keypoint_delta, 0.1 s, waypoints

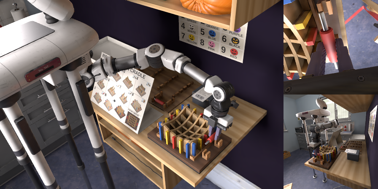R 209 904 826, -12 99 -6, 68 4 -73, 19. Base. Camera 1034, -7 62 78, 99 11 0

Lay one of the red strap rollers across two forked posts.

R498517500512501486487499514 B500500500
